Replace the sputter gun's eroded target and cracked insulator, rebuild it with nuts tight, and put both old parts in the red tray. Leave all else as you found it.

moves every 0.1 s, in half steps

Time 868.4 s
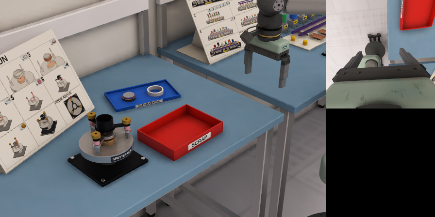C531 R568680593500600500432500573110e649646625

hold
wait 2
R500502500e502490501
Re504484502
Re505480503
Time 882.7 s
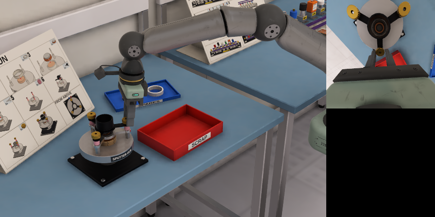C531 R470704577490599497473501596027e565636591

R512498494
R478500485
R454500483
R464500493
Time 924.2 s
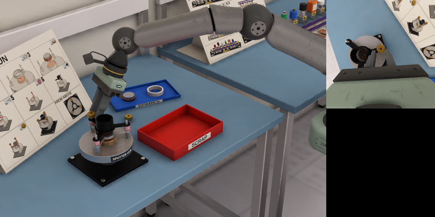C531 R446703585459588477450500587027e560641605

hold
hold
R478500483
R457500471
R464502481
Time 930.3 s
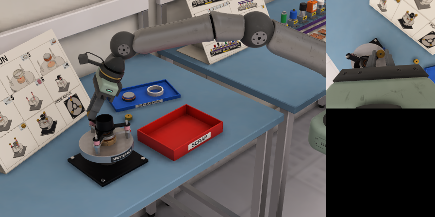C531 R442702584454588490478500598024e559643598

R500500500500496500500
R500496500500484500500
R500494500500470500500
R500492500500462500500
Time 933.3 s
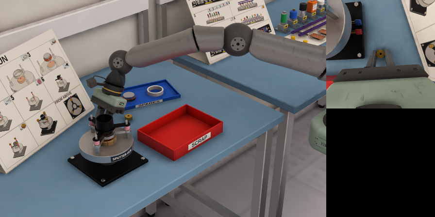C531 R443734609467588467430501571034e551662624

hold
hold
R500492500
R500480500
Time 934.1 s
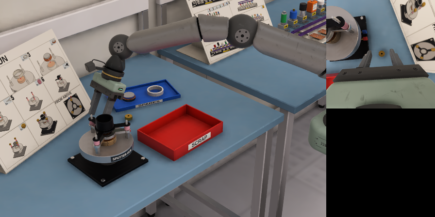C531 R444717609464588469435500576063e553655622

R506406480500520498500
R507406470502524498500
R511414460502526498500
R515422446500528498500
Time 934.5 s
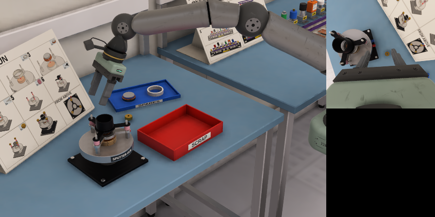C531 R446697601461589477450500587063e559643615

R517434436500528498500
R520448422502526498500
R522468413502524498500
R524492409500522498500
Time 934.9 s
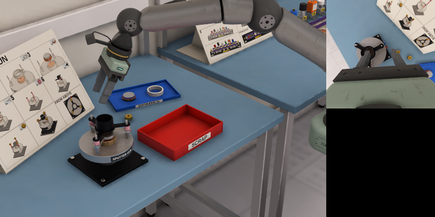C531 R450688583458590486469500595063e564634602

R520520422500518500500
R515540446502514500500
R507552472500510498500
R504552488
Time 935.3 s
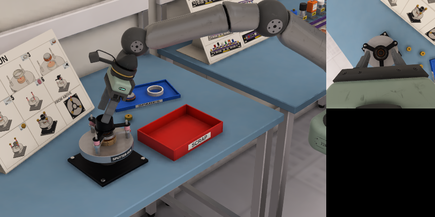C531 R453697573457590490478500598063e567633593

R500540498500500500500
R500522500
R500512500
hold
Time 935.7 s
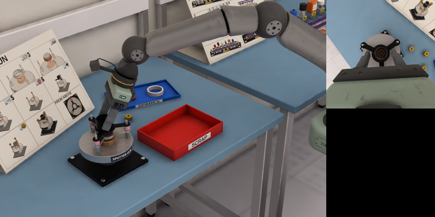C531 R453702573457590490478500597063e566634592

hold
R500500500500500500460
R500500500500500500460
R500500500500500500460
R500500500500500500490
R500500500500500500490
R500500500500500500490
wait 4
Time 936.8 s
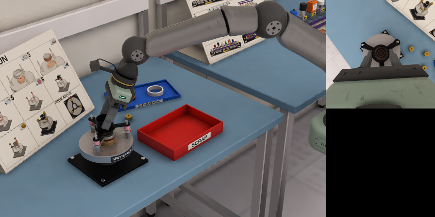C531 R453702573457590490478500597047e566634592

R500486500
R500472500
R500456500
R500444496
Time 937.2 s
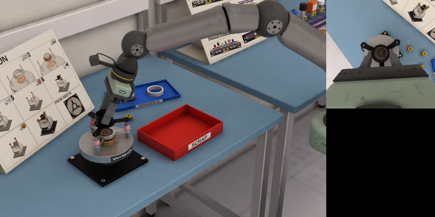C531 R453696573457590490478500597047e567633593

R502428480
R503422460
R505432438
R504452424
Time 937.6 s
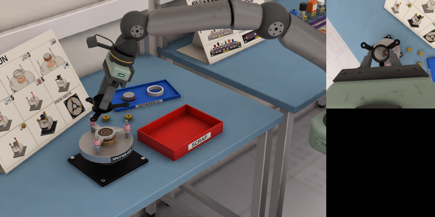C531 R454682566457590490478500597047e567635589

R504482412
R504508408
R504534412
R504554422
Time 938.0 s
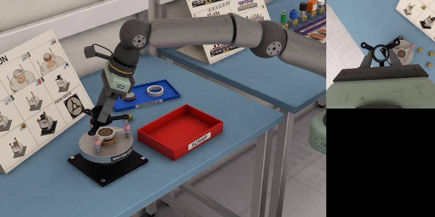C531 R455681545458590490478500598047e564644580

R505570436
R503580448
R503586460
R501594470
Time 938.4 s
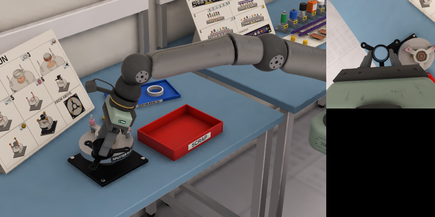C531 R456699532458590490478500598047e564650573

R502594480
R502594484
R502590490
R500584496
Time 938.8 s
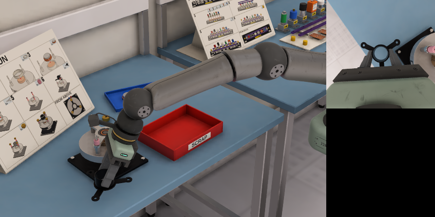C531 R456720529458590490478500598047e563655570

R500566498
R500546500
R500526500
R500514502
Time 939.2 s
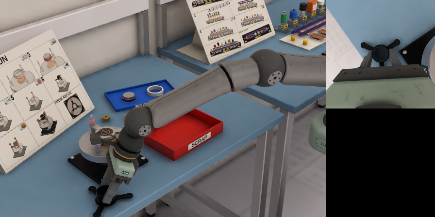C531 R456731529457590490478500597047e562658569

R502506500
hold
hold
hold
R500502500500500500515
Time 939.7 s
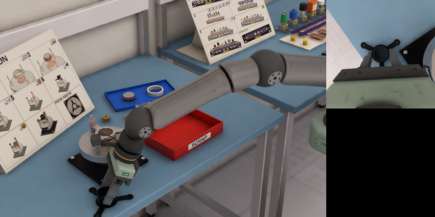C531 R456731529457590490478500597047e562658569

hold
R498500500
hold
R500494500
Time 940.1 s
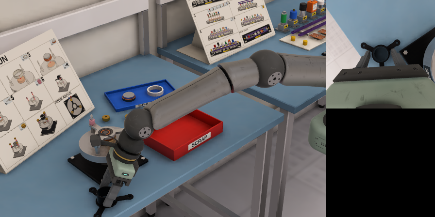C531 R456731529457590490478500597062e562659569

R500482500
R500460502
R502436504502500498500
R504420512502498494466
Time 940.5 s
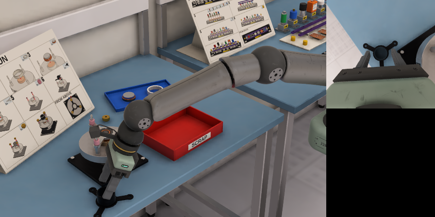C531 R456723529458590490478500597062e563656569

R507416526502498492500
R509418544502500490500
R515422552504498486500
R517430562504498484500
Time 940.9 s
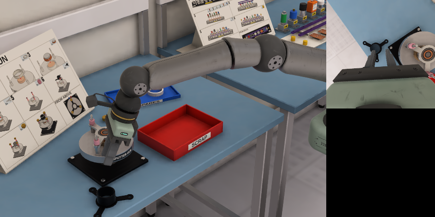C531 R458705538465593492476500597028e563650575

R520438570504498484500
R522444576504498484500
R522454580504498484500
R522464584504498486500
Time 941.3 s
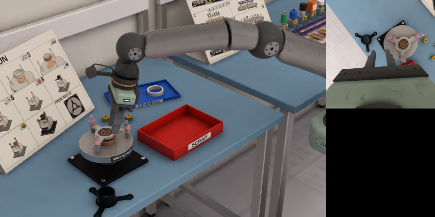C531 R462693552475597493475500597028e563644583

R524476587504498486500
R524496585504498486500
R520522576504500488500e509476522
R515546554504500490500e508488510
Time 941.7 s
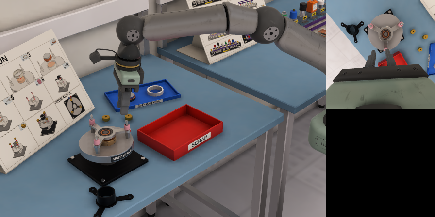C531 R468691572486599496474500597028e565637591

R509568528
R502572514502500496500
R502556504
R500538500
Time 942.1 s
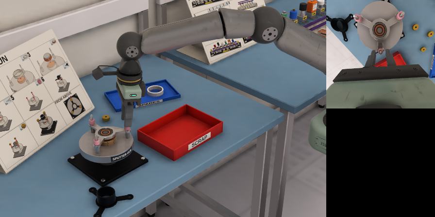C531 R469705576490599497474500596028e564638591

R500522500
R500512500
hold
hold
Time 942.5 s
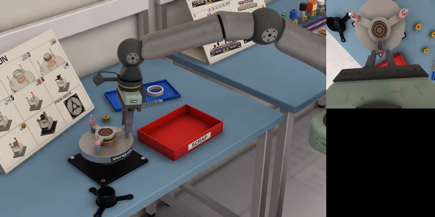C531 R469708576490599497474500596028e564638591

R500500500500500500471
hold
hold
hold
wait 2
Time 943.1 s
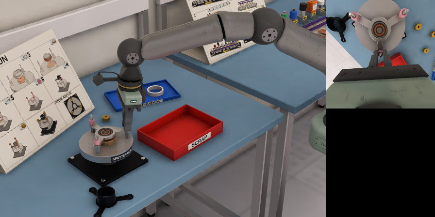C531 R469709576490599497474500596014e564638591

R500486500
R500472500
R500458500
R500452504
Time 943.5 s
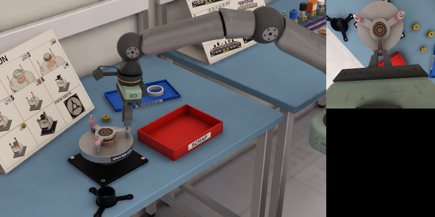C531 R469703576490599497474500596014e564637591

R498460518
R495474536
R491492560
R490508584
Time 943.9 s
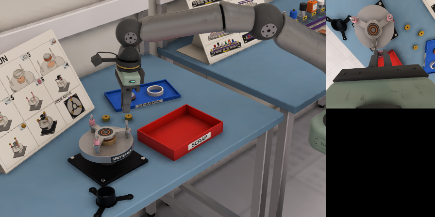C531 R468697584490599497474500596014e564636595

R490526592
R490538590
R490552582
R490562576
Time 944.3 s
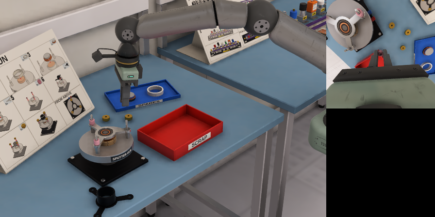C531 R466705604490599497474500596014e562638604

R491574564
R495580552
R497586536
R497582524
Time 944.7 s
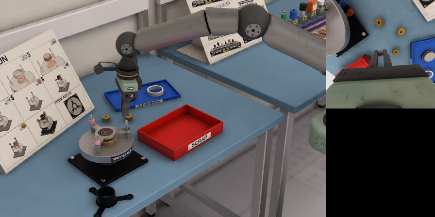C531 R464723616490599497474500596014e558643610

R498568512
R500548506
R500528502
R500516500
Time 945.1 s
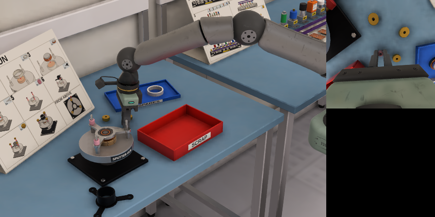C531 R464734618490599497474500596014e556648611

hold
hold
hold
R500500500500498500515
hold
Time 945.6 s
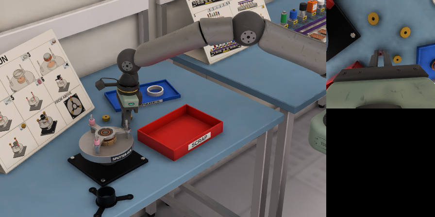C531 R464735618490599497473500596016e556648611

hold
hold
R500494500
R500480500
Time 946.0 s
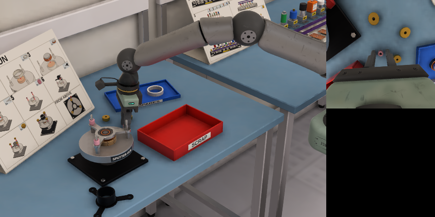C531 R464734618490599497473500596029e556648611

R500454498500502502500
R498428494498504504500
R496412480498506508500
R491408466498510510500
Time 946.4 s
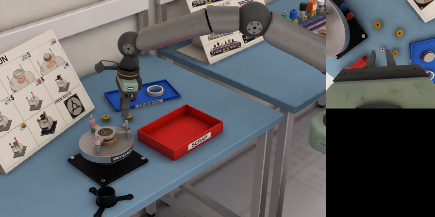C531 R463717615485599496477500597029e559641610

R487412448498510512500
R483422436496510514500
R480430426496512516500
R478438418496514518500
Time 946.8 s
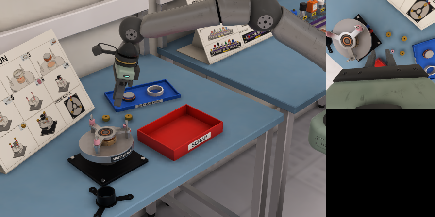C531 R459700600473596496486500599029e564634603

R478450412498514518500
R476458409498514518500
R474468405498512518500
R474478403498512516500
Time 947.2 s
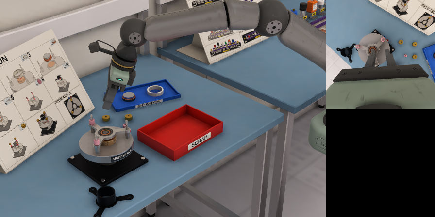C531 R455692582462592498495500600029e567633593

R474490403500512516500
R474506403500510514500
R480528418500508512500
R487552448500506510500
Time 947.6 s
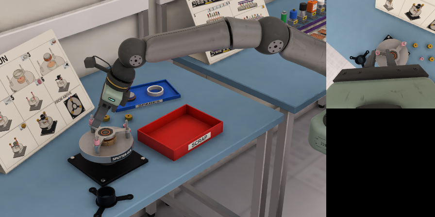C531 R449695560452587502503500600029e566641581

R493560474
R496558490
R498546498
R502528500
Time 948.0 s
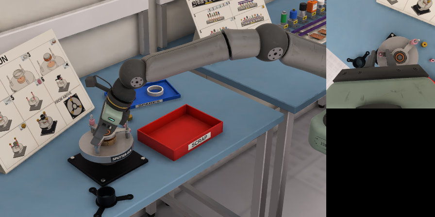C531 R448707558450587502504500600029e565644578

R502512500
R500504500
hold
hold
R500500500500500500471
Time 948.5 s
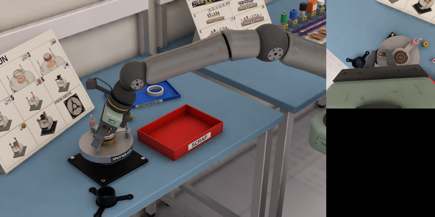C531 R448708558450587502504500600029e565644577

hold
hold
hold
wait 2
R500488500
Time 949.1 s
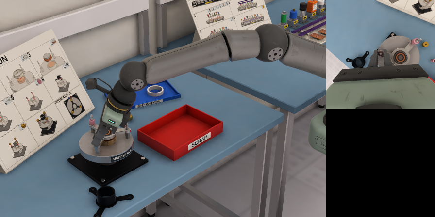C531 R448708558450587502504500600015e565644577

R500474500
R500460502
R500452504
R500454514500498500500
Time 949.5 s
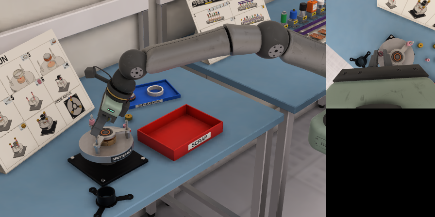C531 R448700558450587502504500600015e565643578

R501464530500496500500
R501476560500492500500
R504484582500486500500
R504494594500484500500
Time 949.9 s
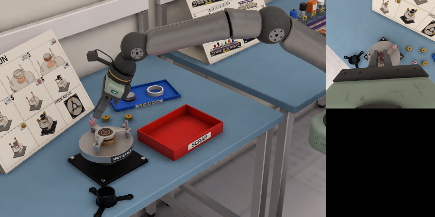C531 R449693573450587498496500600015e567635586

R504502596500484500500
R504512596500482500500
R504522594500480500500
R502534590500478500500
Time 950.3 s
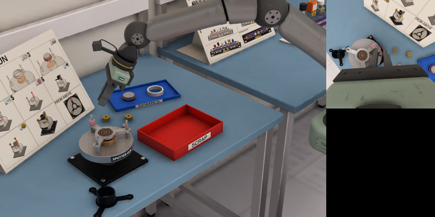C531 R450697594451587491481500598015e568630601

R504544586500478500500
R504556578498480500500
R504566568498480500500
R501578554500480500500
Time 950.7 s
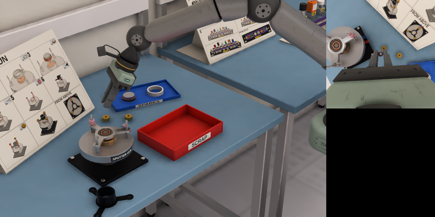C531 R450710611453586482465500594015e565632615

R501584544500482500500
R501586528500486500500
R500580518500488500500
R500564508500492500500
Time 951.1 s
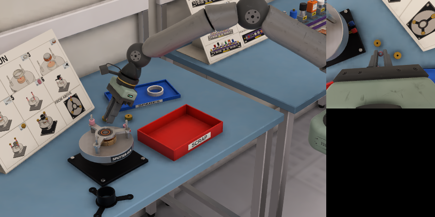C531 R451729616455587477456500590015e560641624

R500546504500494500500
R502528500
R500514500
hold
